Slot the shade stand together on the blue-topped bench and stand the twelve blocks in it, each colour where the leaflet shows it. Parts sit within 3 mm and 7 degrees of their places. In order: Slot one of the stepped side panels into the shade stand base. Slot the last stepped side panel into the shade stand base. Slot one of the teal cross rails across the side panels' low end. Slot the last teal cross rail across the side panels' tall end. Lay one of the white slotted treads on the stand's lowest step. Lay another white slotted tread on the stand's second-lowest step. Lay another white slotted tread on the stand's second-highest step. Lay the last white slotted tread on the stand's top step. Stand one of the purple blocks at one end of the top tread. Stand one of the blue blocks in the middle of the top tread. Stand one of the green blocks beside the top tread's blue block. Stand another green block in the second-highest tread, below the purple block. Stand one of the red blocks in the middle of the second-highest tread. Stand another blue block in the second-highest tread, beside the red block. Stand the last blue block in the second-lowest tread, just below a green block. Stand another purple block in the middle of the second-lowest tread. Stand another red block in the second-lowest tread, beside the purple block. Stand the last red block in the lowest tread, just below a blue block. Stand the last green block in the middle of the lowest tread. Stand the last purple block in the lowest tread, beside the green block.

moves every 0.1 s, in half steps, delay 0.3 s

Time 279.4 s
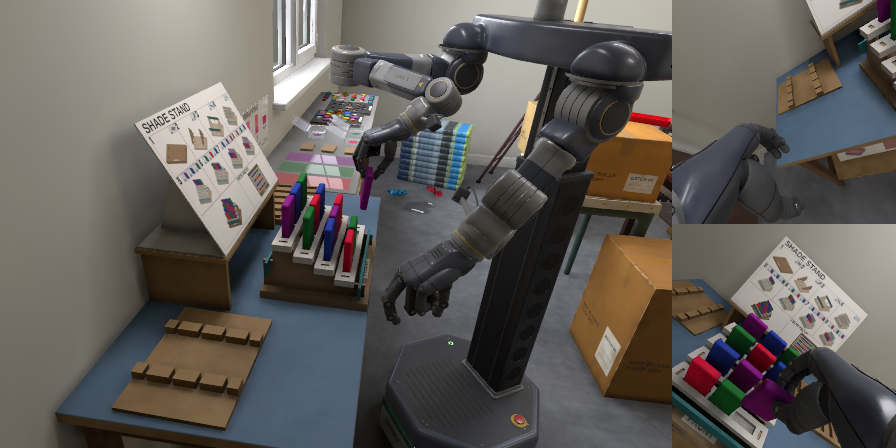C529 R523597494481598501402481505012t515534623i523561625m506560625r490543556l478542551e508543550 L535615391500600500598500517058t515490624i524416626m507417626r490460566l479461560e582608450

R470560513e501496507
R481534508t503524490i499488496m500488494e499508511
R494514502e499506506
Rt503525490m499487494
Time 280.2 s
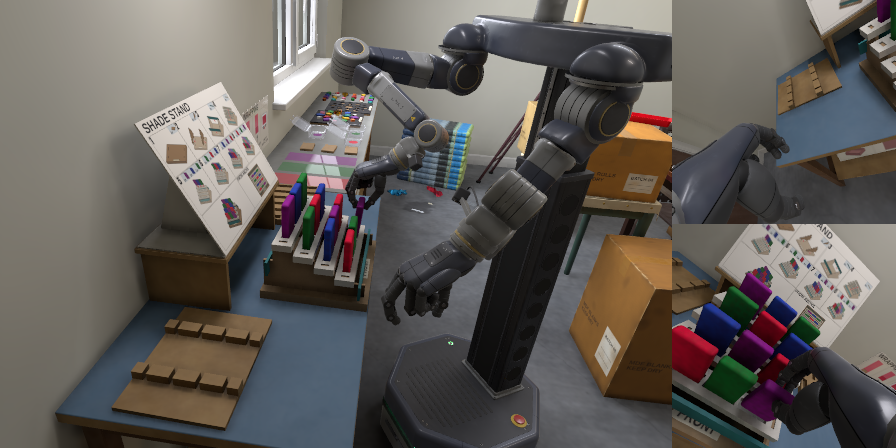C529 R519618499482598502403482515011t515534623i524561625m506560624r490543556l478542551e509540545 L535615391500600500598500517058t515490624i524416626m507417626r490460566l479461560e582609450

R500506503499498498500t502522491
R497512502499496498500
R500514503
R501510502
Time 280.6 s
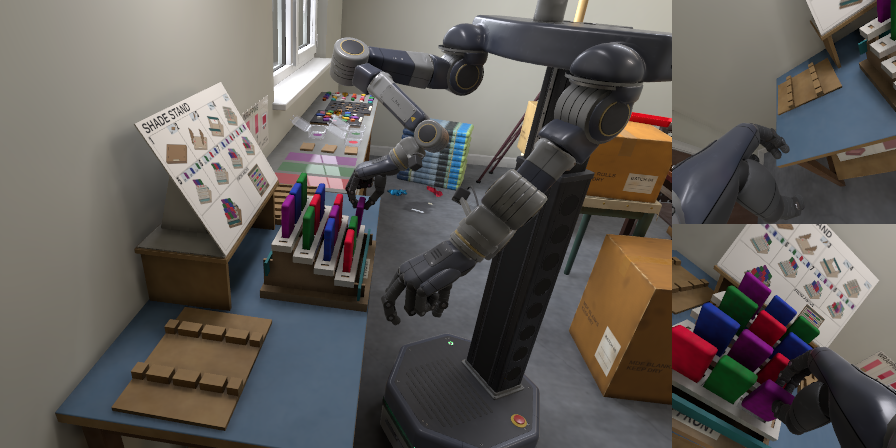C529 R519618499482598502403482515012t515534623i524560625m506560624r490543556l478542551e509540545 L535615391500600500598500517058t515490624i524416626m507417626r490460566l479461560e582608450

R501508502
R501510502
R500512503
R500512503
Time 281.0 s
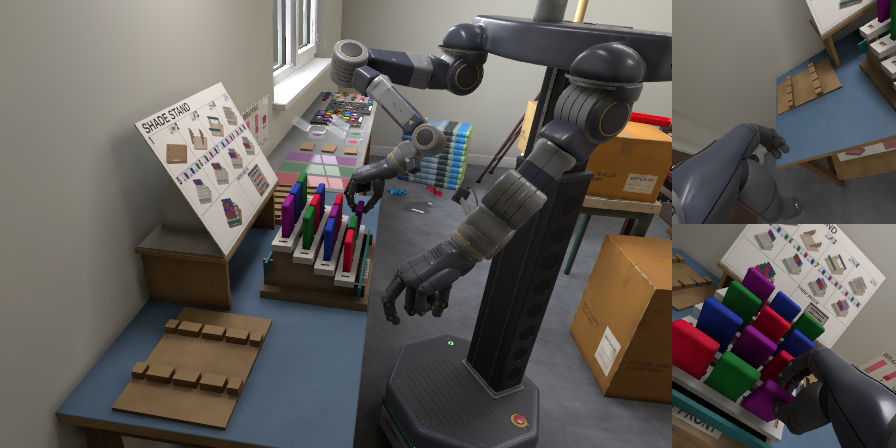C529 R519621499483599501402483514012t515534623i523561625m505560624r490543556l478542551e508542546 L535615391500600500598500517058t515490624i524416626m507417626r490460566l479461560e582608450

R501506502
hold
hold
hold
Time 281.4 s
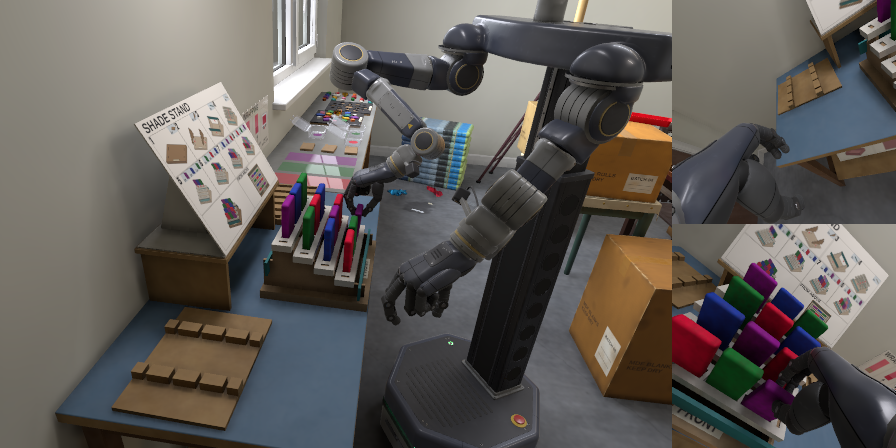C529 R518624499483599501402483514012t515534623i523561625m505560624r490543556l478542551e508543546 L535615391500600500598500517058t515490624i524416626m507417626r490460566l479461560e582609450

R501500502
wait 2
Rt502523491
Re498514514
Re497538528
Re497558538
R501500504500500500500e500568543
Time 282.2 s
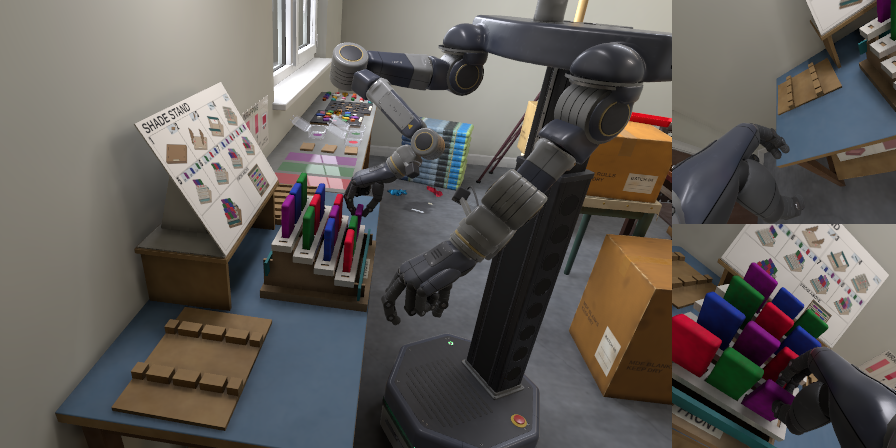C529 R518624499483599501402483514012t515534623i523561625m505560624r490543556l478542551e508543546 L535615391500600500598500517058t515490624i524416626m507417626r490460566l479461560e582608450

Rt501514495i499493498m500493497e503580549
Rt500502500i500499500m500499500
R501500502t500499500i500501500m500501500
Rt500498500i500503500m500502500
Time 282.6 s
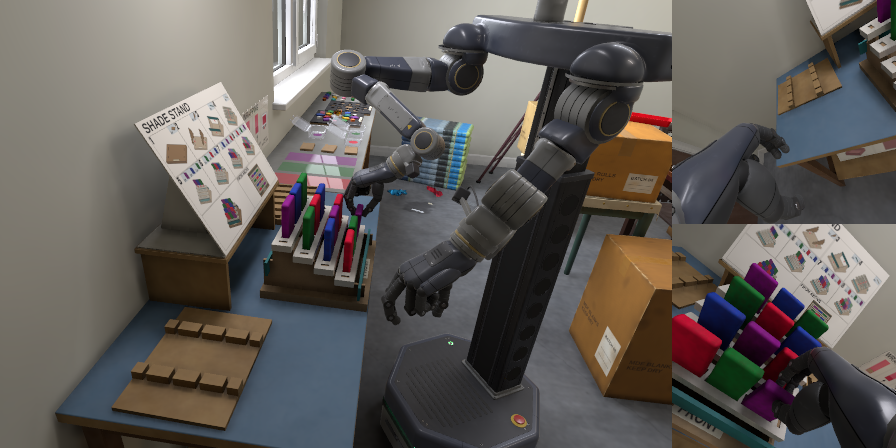C529 R518624499483599501402483513012t515534623i523561625m505560624r490543556l478542551e508552551 L535615391500600500598500517058t515490624i524416626m507417626r490460566l479461560e582608450

Rt500497500i500504500m500503500
Rt500494500i500506500m500506500r500499501l500499501
Rt500485500i500514500m500515500r500499502
Rt500485500i500513500m500514500r500498506l501498505
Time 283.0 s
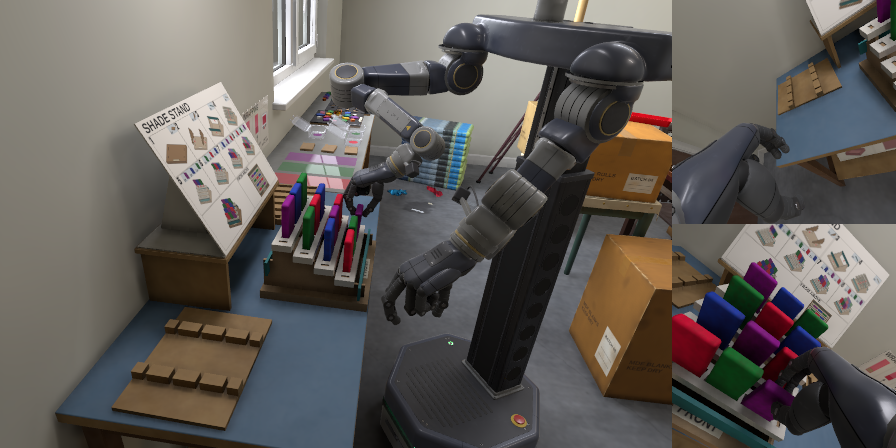C529 R518624500483599501402483514016t515532624i523562625m506562625r490543556l478542551e509556554 L535615391500600500598500517058t515490624i524416626m507417626r490460566l479461560e582608450

Rr500499504l501499504
Ri500504500m501504500r500499506l501499506
Rr500499505
Rr500498503l500499504
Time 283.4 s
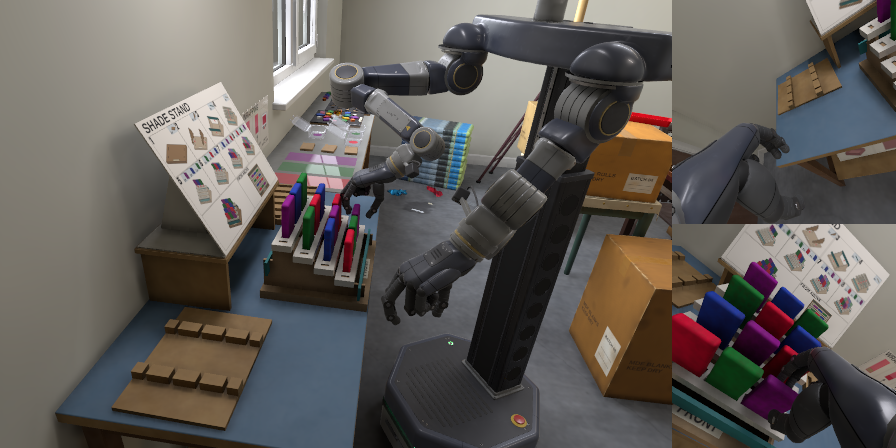C529 R518624500483599501402483514042t515519624i523575625m506575625r490542558l478540553e509557554 L535615391500600500598500517058t515490624i524416626m507417626r490460566l479461560e582608450

R503498500500500503500r500500502
R506498501502500509500r500500501l500500501
R508492501503500513500
R508474501501500514500e502490470
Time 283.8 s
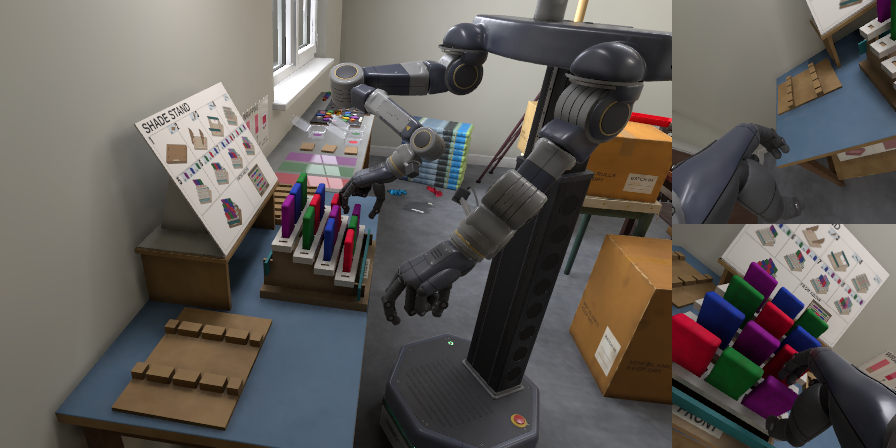C529 R518624500483599501402483514050t515514624i523579625m507579625r490540565l479539558e509557554 L535615391500600500598500517058t515490624i524416626m507417626r490460566l479461560e582608450

R503454500501498512500e498466478
R487438500502492506500e493444508
R464430503503486498500
R435434510503480490500
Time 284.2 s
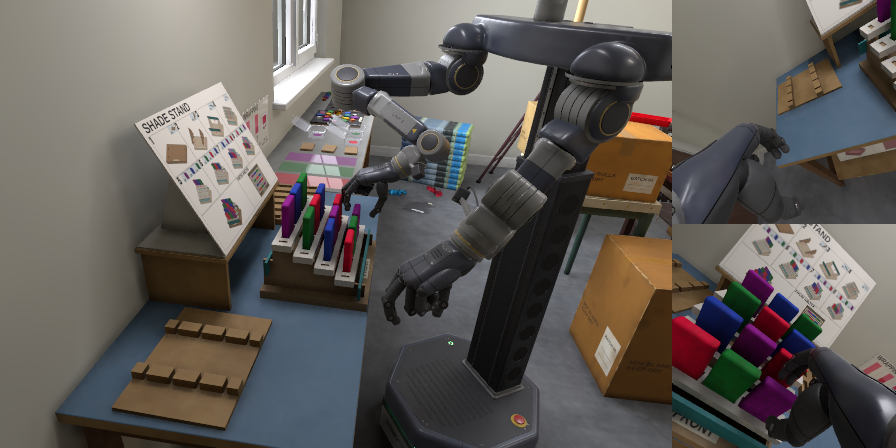C529 R519621500475597502404475513050t515514624i523579625m507579625r490540566l479539560e509556549 L535615391500600500598500517058t515490624i524416626m507417626r490460566l479461560e582608450

R416440522501474489500
R414446542501472489500e534420651
R422454559503470488500e555446658
R435468579503468488500e576486666
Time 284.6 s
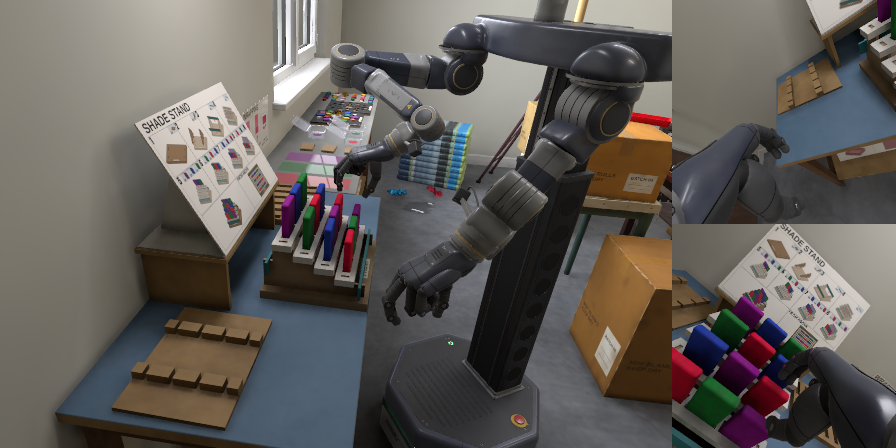C529 R511607500476597502403476503050t515514624i523579625m507579625r490540566l479539560e508542559 L535616391500600500598500517058t515490624i524416626m507417626r490460566l479461560e582608450

R451486594501468489500e594526663
R472512601501470489500e603530638
R492534600501472489500e606516610
R508548598503474490500e602502582
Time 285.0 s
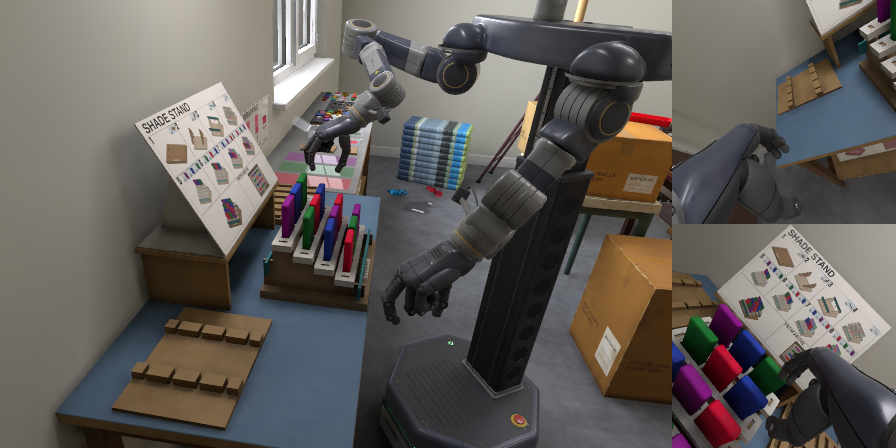C529 R494598512485599500403485481050t515514624i523579625m507579625r490540566l479539560e519531593 L535615391500600500598500517058t515490624i524416626m507417626r490460566l479461560e582608450

R520550596501474492500e600488559
R525546594503474490500e590466544
R527540586503478490500e570458524
R520534561501486494500e541472511
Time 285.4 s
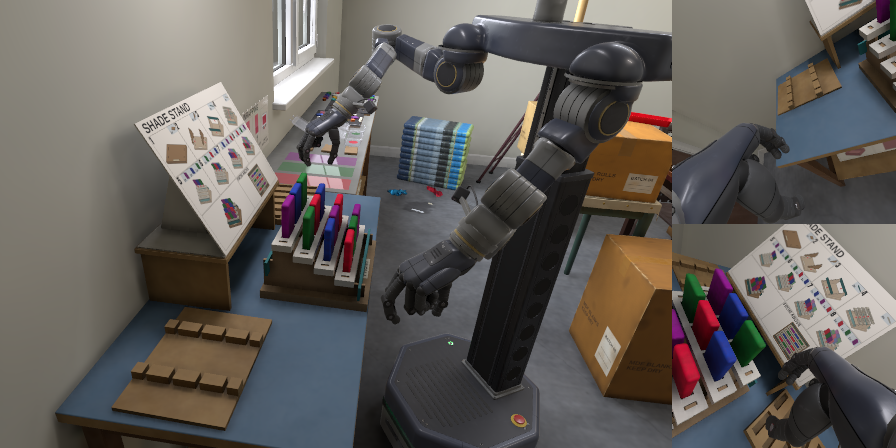C529 R491604534494600499408494460050t515514624i523579625m507579625r490540566l479539560e543534618 L535615391500600500598500517058t515490624i524416626m507417626r490460566l479461560e582608450

R511526534500492497500
R505512513
R502502503
hold
